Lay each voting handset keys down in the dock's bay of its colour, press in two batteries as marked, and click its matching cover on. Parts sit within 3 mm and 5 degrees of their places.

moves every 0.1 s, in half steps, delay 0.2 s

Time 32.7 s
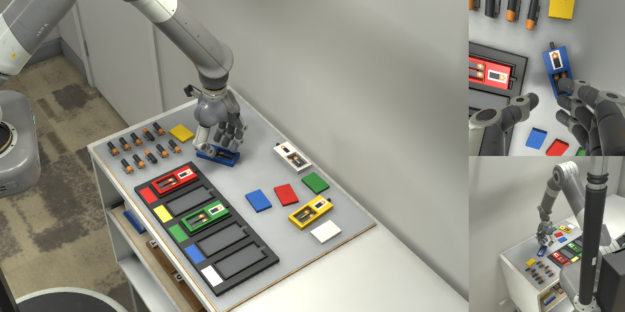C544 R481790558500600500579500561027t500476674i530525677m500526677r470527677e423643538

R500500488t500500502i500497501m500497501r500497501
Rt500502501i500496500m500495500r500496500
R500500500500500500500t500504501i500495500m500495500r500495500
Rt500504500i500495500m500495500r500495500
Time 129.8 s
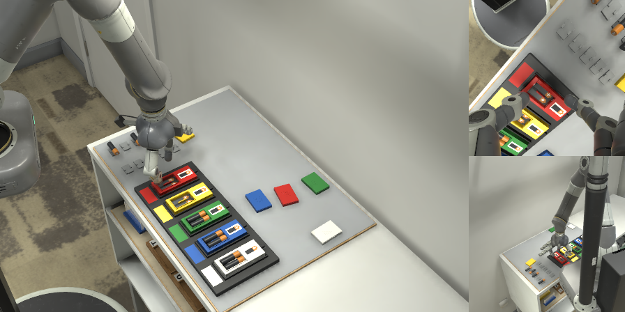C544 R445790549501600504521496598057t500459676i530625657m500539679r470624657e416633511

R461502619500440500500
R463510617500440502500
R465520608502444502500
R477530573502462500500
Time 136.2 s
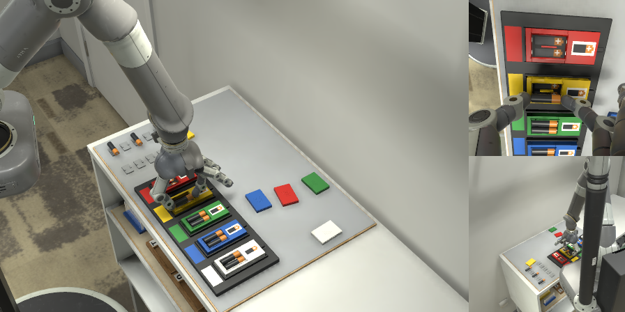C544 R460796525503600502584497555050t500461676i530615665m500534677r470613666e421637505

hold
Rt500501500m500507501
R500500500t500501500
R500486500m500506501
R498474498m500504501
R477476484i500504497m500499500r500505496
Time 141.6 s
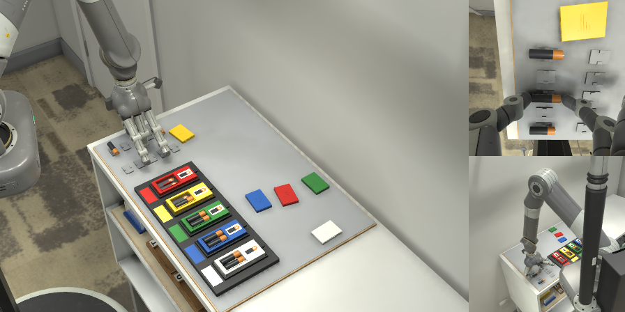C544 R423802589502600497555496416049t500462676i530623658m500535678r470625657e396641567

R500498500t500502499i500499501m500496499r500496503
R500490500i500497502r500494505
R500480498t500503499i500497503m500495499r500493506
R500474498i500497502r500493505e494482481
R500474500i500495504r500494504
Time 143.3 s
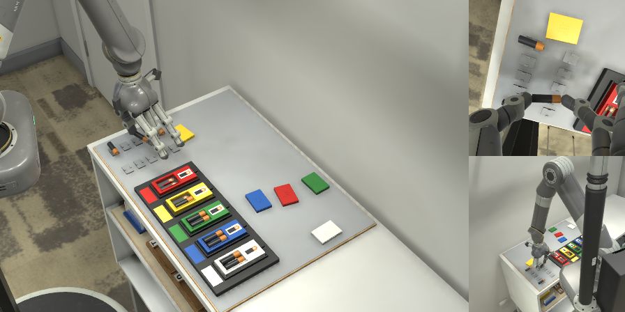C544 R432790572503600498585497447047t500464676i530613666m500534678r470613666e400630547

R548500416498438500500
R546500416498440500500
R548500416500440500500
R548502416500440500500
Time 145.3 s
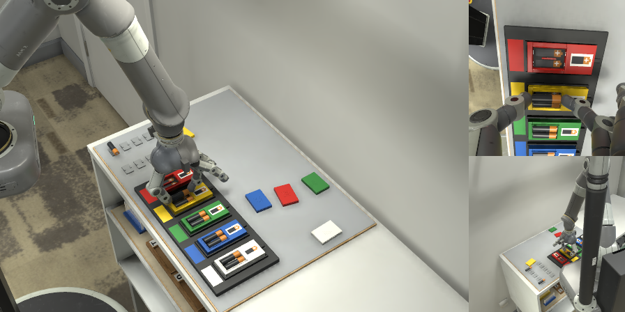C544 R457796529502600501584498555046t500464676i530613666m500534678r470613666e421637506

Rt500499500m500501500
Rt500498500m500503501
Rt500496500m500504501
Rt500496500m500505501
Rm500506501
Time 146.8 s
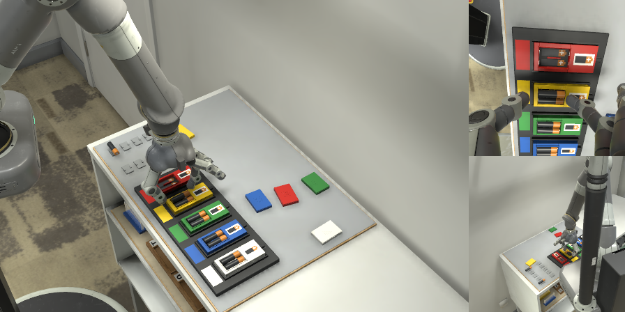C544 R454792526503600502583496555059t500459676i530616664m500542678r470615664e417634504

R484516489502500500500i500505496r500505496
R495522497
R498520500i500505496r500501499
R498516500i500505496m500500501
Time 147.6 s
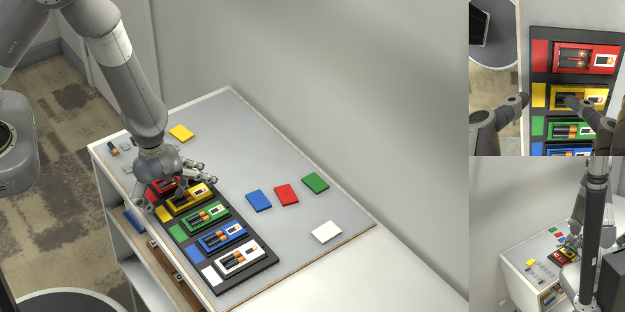C544 R448796522506600504583493555057t500459676i530623659m500539677r470624657e416633505

R500476500m500499501
R500482500m500499500
hold
R502498500i500503497
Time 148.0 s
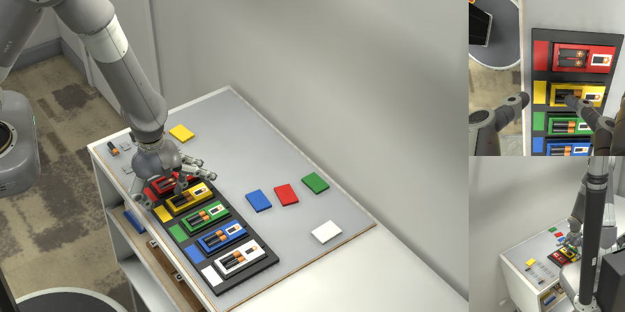C544 R448792522505600503583494555057t500459676i530622659m500539679r470624657e413631503

hold
hold
R490496512500510500500
R481492528500522500500
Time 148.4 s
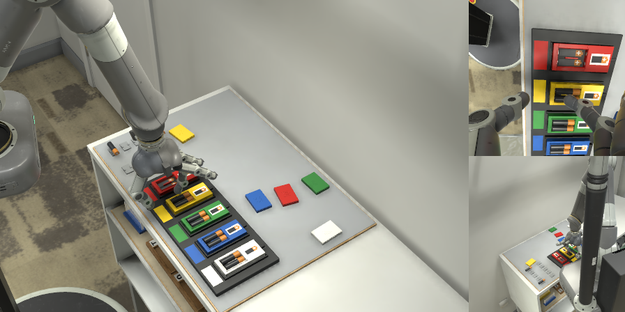C544 R448791522505600503583494555056t500459676i530622659m500539679r470624657e412630502

R468494547498534500500
R458496561498546500500
R453498566500550500500e480490569
R455498563500550500500e479494565
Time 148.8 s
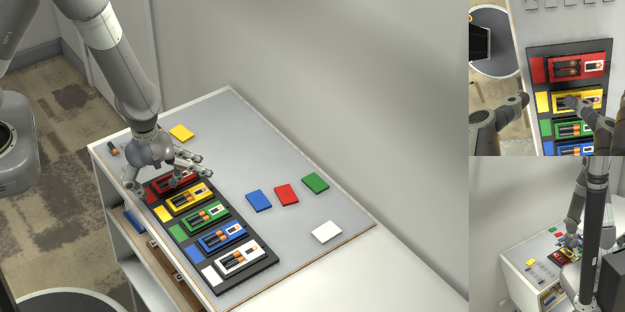C544 R441790532505600501595495531056t500459676i530622659m500539678r470624657e409628515

R454500561500550502500e474496570
R453500566500550502500
R452500568500552500500
R450500570500554500500
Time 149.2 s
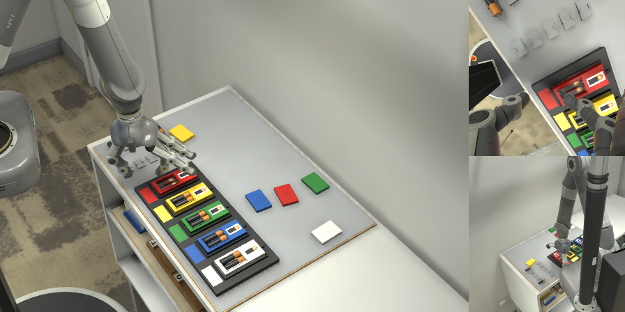C544 R432790544505600500600495497056t500459676i530622659m500539678r470624657e405627526

R450500570502554502500
R448500573502556502500
R447500575500560500500
R445508577500560500500
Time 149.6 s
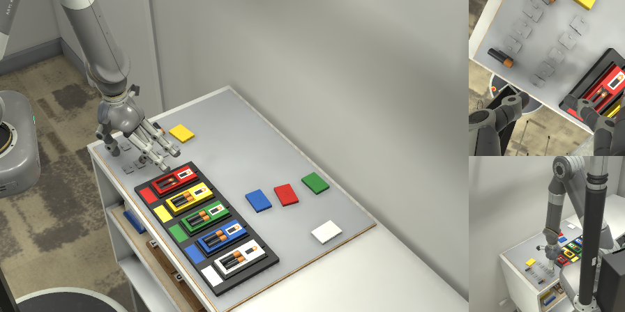C544 R420790562504600498587496451056t500459676i530622659m500539678r470624657e394626545

R445520577502558502500
R458528559502546502500
R476532535500528500500
R487526517500512500500
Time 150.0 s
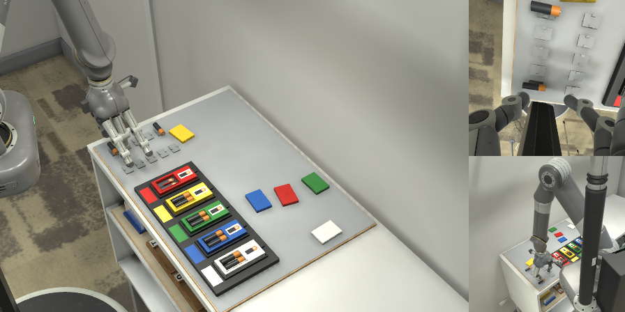C544 R410793577502600497561496421056t500459676i530622659m500539678r470624657e387629556

R495514507
R500504500502500500500
hold
R500500500
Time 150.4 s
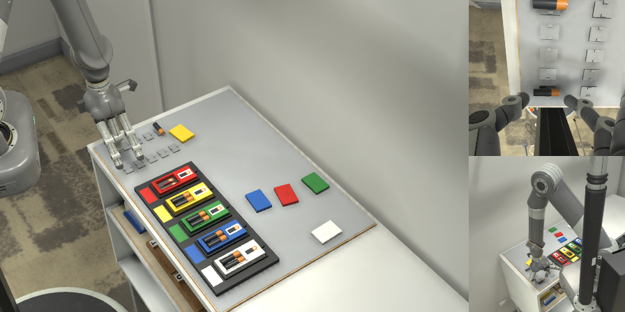C544 R407797580502600496553496415056t500459676i530622659m500539678r470624657e386633564

hold
hold
R500510498
R500524500500498500500
R502528500500496500500
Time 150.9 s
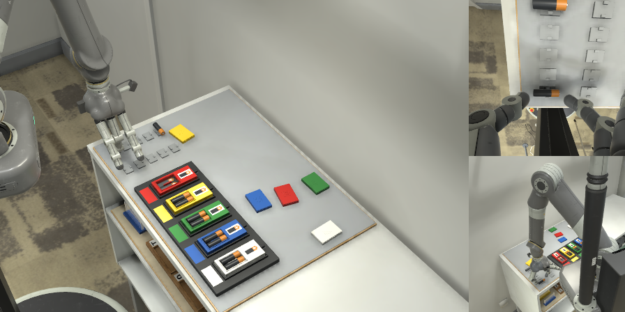C544 R407797580502600497553496415056t500459676i530622659m500539678r470624657e386633564

R502518500t500501500i500503497m500498500
R500508498t500505500m500494500
hold
Rt500505500i500503497m500494500
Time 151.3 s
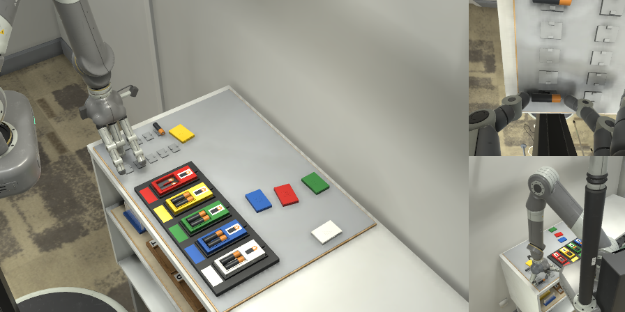C544 R408802580502600497555496416056t500459676i530622659m500539678r470624657e389637567

Rt500505500m500494500
Rt500502500i500503498m500496499r500499501
Ri500500499m500495498r500495504
R500494500i500499501r500493506
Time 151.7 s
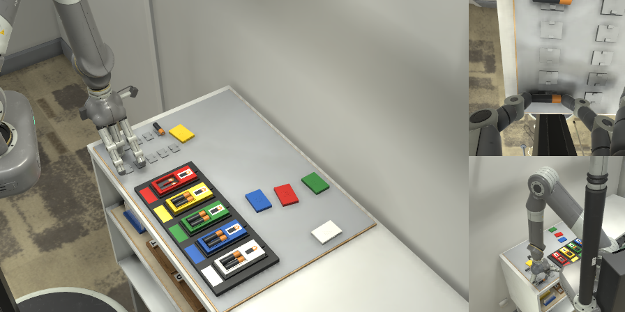C544 R407803580502600497555496416047t500463676i530621660m500533679r470624657e389637567

R500484500t500502499i500495504m500496499r500492506
R500476500i500493505r500494505
R500472500i500496503r500495503
R500478500i500496503r500497502
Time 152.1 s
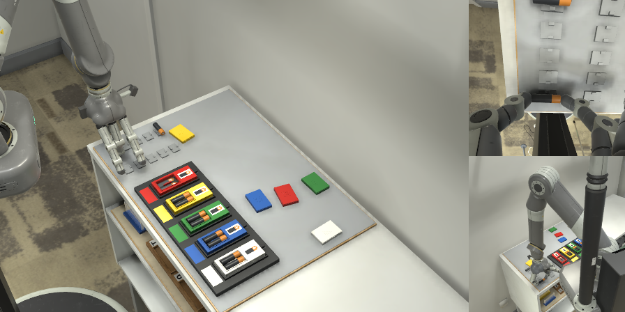C544 R407801580502600497555496416047t500463676i530621660m500533678r470618662e388636566

R500488500
R500494500
hold
hold
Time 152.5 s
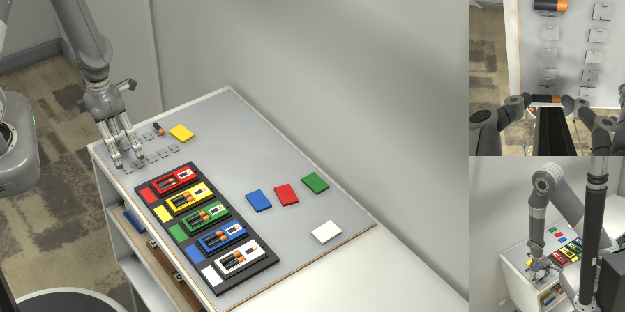C544 R407796580502600497555496416047t500463676i530614665m500533678r470614665e385632563

R502498498
R509484492500492500500
R519470482500480500500
R540470462500458500500
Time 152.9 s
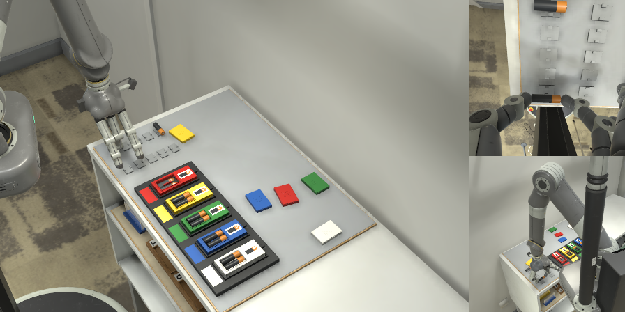C544 R408796580502600497556496417047t500463676i530614666m500533678r470613665e385632563

R557480445500438500500
R566490439500430502500
R566496439498430502500e563498435
R564500439498432500500e557502437
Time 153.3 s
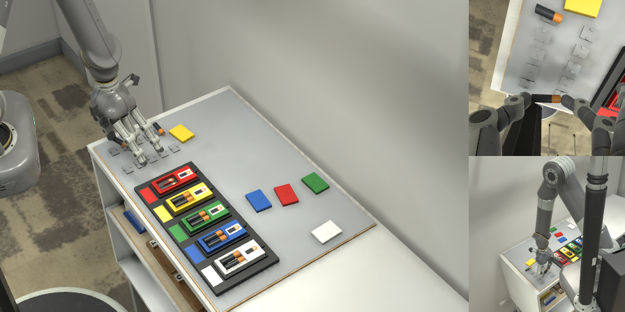C544 R417790571503600498582496443047t500463676i530614666m500533678r470613665e390628552

R562500442500434500500
R561500444500436500500
R561500442500436500500
R561502442500436500500
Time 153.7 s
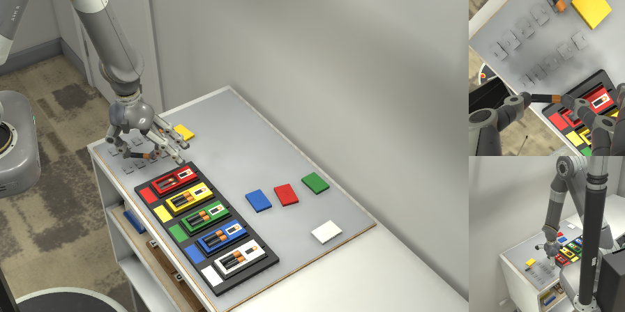C544 R432790557503600500600497493047t500463676i530614666m500533678r470613665e402628537

R562502442500436498500
R552508452500446498500
R537516467500462500500
R521516480500478500500
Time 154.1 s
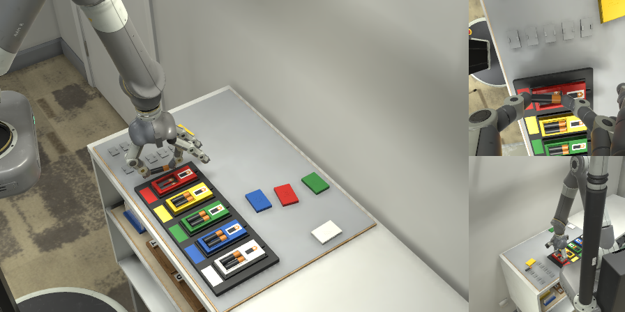C544 R446791544503600502589496545047t500463676i530614666m500533678r470613665e413631518

R509510492500490500500
hold
R500500500
R500500498500500498500
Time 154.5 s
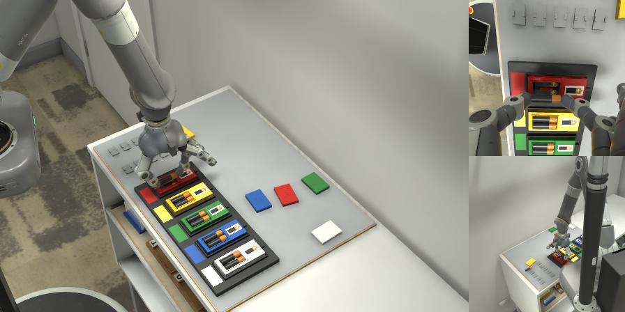C544 R449793541503600502584497555047t500463676i530614666m500533678r470613665e417633515

hold
R500500500500500500500
R500506502
R500514500498500502500
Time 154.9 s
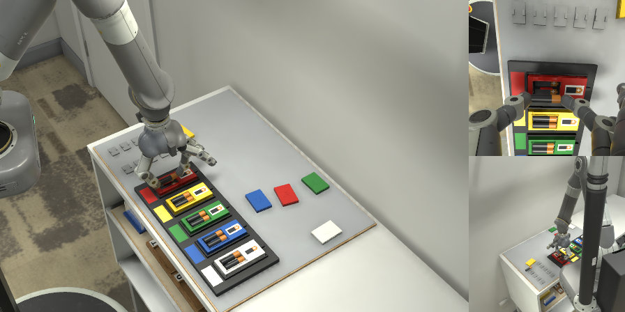C544 R449793541504600502583496555047t500463676i530614666m500533678r470613665e416633516

R500516500
R502512500i500499500m500497499
Rt500501500m500499500
R500504498t500501500i500501500m500501500
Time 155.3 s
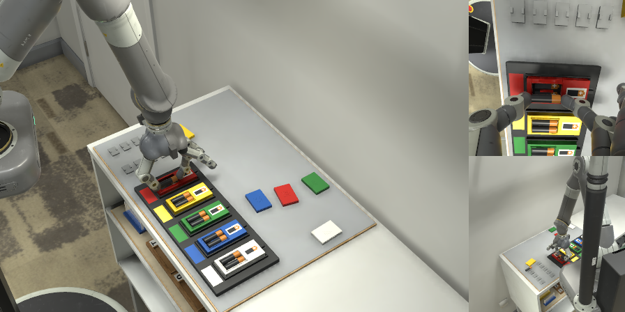C544 R449796541502600501583497555047t500463676i530614666m500533678r470613665e419635517

Rt500498500m500502500
Rt500497500m500504501
Rt500495500m500505501
R500502500
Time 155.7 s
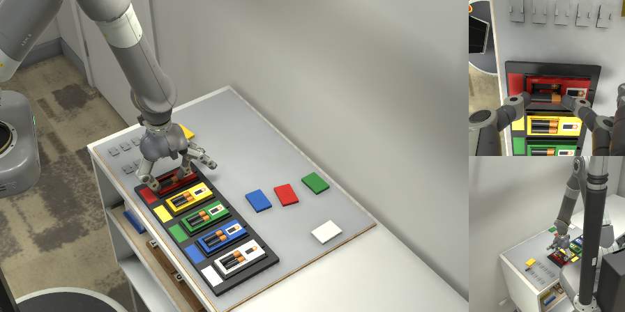C544 R449796541503600502584497555048t500462676i530615665m500533677r470613665e419635517

Ri500499500m500505501
Rt500499500m500506501
R500492500t500501500
R500478500t500501500i500500499m500506501
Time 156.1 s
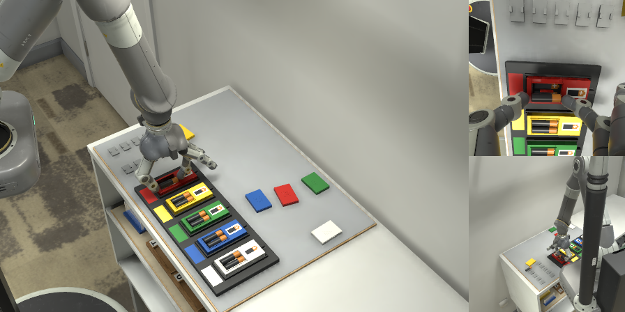C544 R449796541503600502584497555053t500458676i530613667m500535677r470613665e419635517

R486474488i500502499m500502500r500504497
R463484474502500498500i500512491m500500499r500507495
R454496470504498497500i500515489m500499500r500509493
R461502475i500511492r500507494
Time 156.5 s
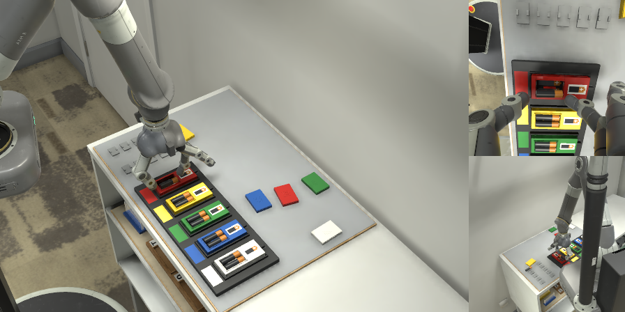C544 R447792539503600502584497555058t500459676i530607671m500540678r470615664e416633515

R479510484r500505496
R493520493500500500500i500505495
R498522498
R498518500i500505496
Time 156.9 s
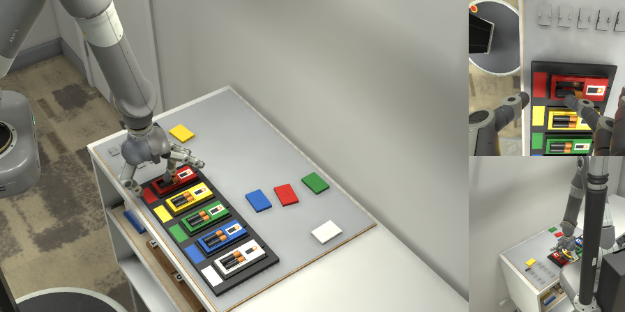C544 R440794534504600503583495556057t500459676i530619662m500539678r470624657e413631516

R498516498
hold
R498500498i500505496
R498484498
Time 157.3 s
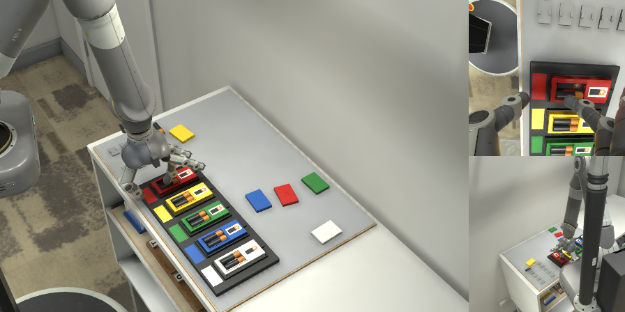C544 R440796534506600504583493556057t500459676i530622660m500539677r470624657e414631517

R500476500i500502498
R500480500
R500488500
hold
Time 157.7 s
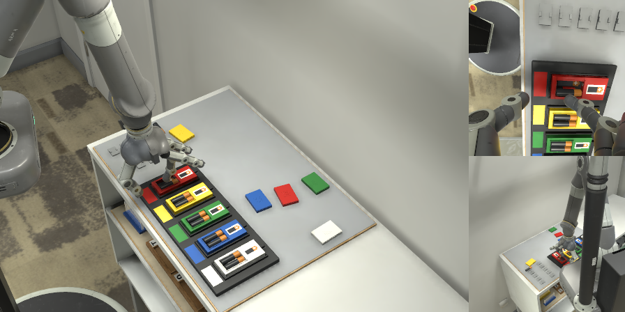C544 R440792534505600503583494556057t500459676i530624657m500539678r470624657e412629515

hold
R500500502500502500500
R499498514500510500500
R498494531500522500500
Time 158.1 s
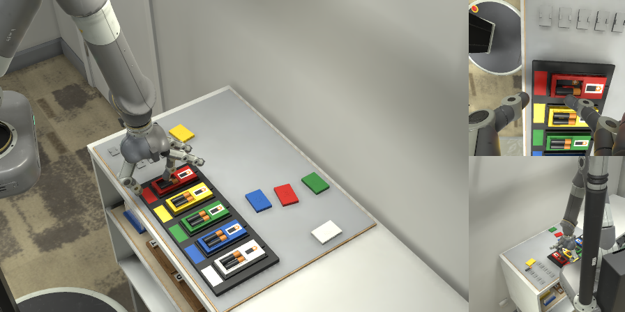C544 R440791534504600503583495555057t500459676i530624657m500539678r470624657e410629513

R498494557500538500500
R496496580500554500500
R496498590500560500500
R494500591500560500500e489508571
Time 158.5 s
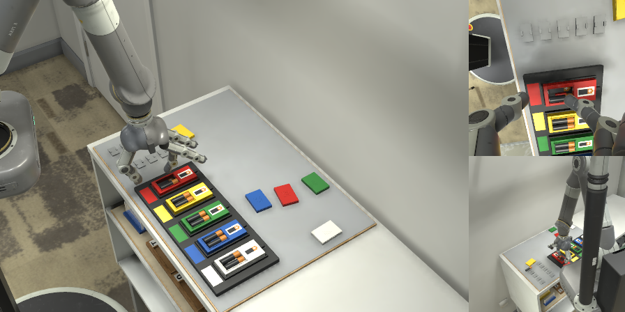C544 R440790544505600502594495535057t500459676i530624657m500539678r470624657e409628520

R496500590500560500500e488510567
R498500588500560500500e484512568
R496500590500560502500e480514567
R494498591500560502500e479516565
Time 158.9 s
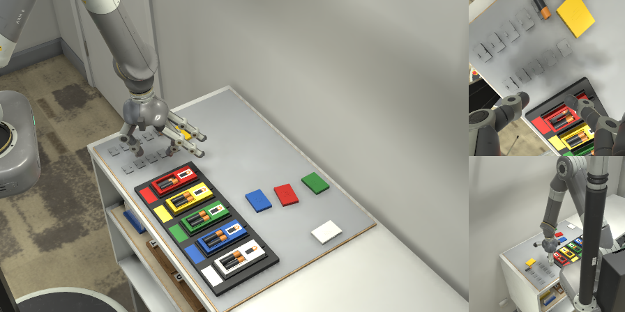C544 R439790564505600499599495488057t500459676i530624657m500539678r470624657e406630537

R496498590502560500500e479516561
R496502588502560498500e479520561
R496512586500560500500e483528564
R496524580500556500500
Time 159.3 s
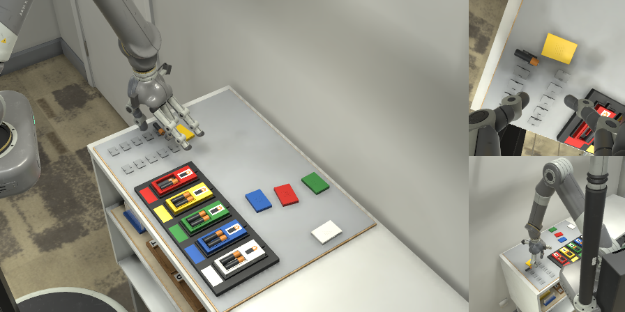C544 R438790584503600498582496443057t500459676i530624657m500539678r470624657e402633551

R498532557502538500500
R498532531502520500500
R500520510502510500500
R501508504
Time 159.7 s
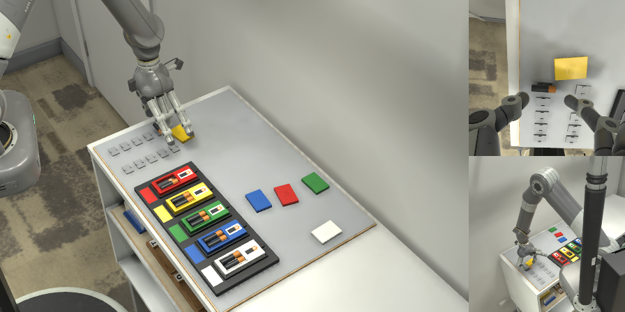C544 R438796599502600496557496418057t500459676i530624657m500539678r470624657e400641565

R500502502
hold
hold
R500514498
R500528498
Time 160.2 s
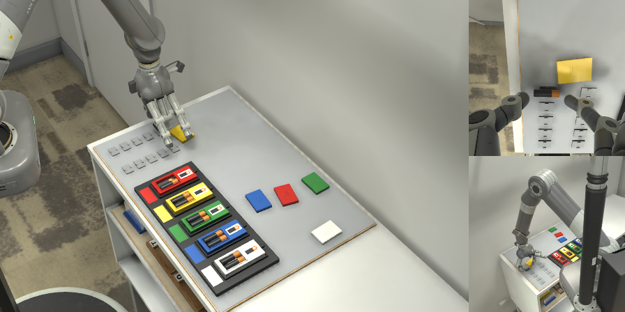C544 R438798600502600497554497416057t500459676i530624657m500539678r470624657e400643567

R500526498
R500514498t500504500m500495500
R500506498t500505500
Rt500505500m500495500
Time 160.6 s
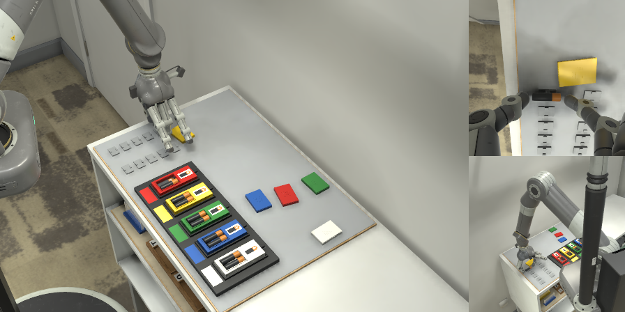C544 R438802600502600497555497416057t500459676i530624657m500539678r470624657e402646569

Rt500505500m500495500
Rt500505500m500495500
Rt500501500m500498500
R500498500t500502500i500496503m500496499r500496503
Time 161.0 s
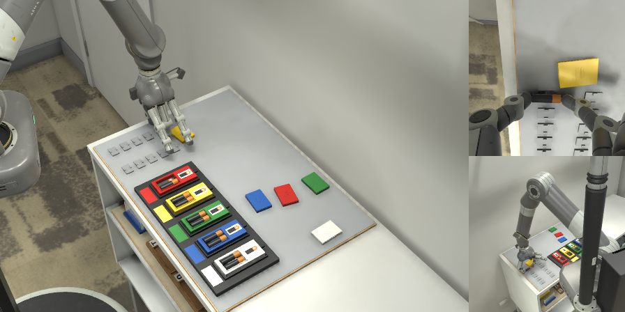C544 R438803600502600497555497416047t500464676i530624657m500534678r470624657e403647569

R500490500i500494505r500495505
R500480500t500503499i500493506m500494498r500493505
R500472498i500494505m500495499r500493505
R500472500i500495504
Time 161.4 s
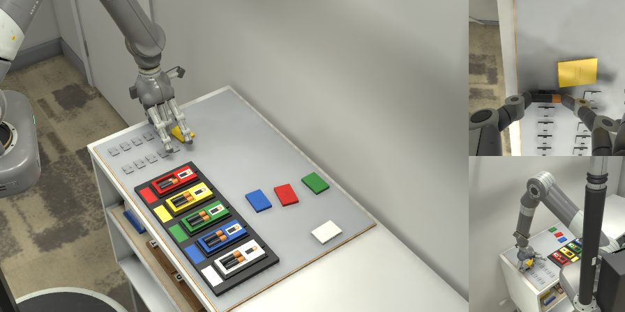C544 R438801600502600497554497416047t500464676i530619661m500533678r470620661e402645568

R500482500r500497503
R500490500
Ri500498501r500498502
Rr500499500
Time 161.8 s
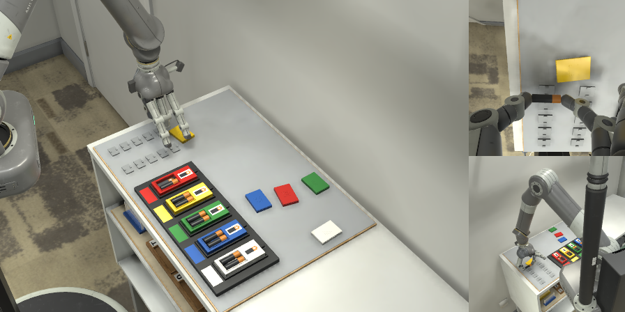C544 R437796600502600497554497416046t500464676i530615665m500533678r470615665e400642567

hold
Rr500499500
R502496498500498500500
R502484489500490500500
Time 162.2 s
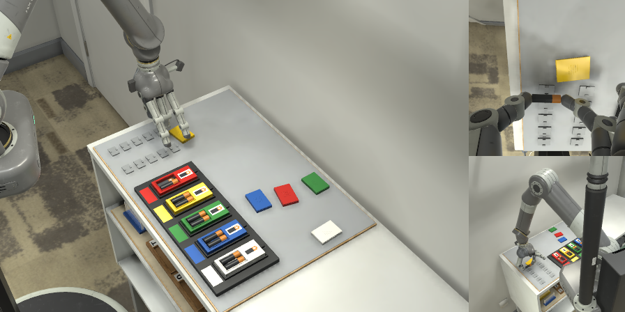C544 R437796600502600497554497416046t500464676i530613666m500533678r470613666e400642567

R504472475500478500500
R509470448500458500500
R514478422500440500500
R516488412500432500500
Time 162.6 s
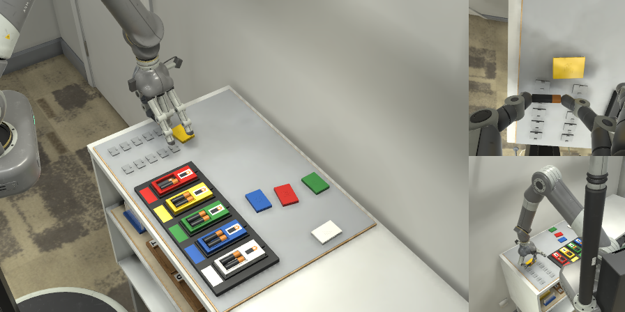C544 R438791594503600498569496428046t500464676i530613666m500533678r470613666e400637560

R516496412500430500500
R515500414498430502500
R514500412498432502500
R514500412500432500500
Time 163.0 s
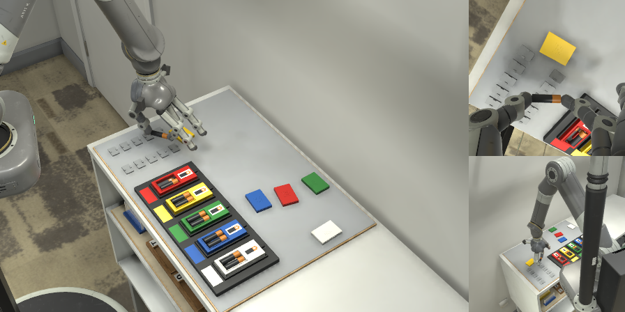C544 R441790577504600499595496468046t500464676i530613666m500533678r470613666e404633548

R514500412500432500500
R515502414498432500500
R515506418498434500500
R511512437500450502500
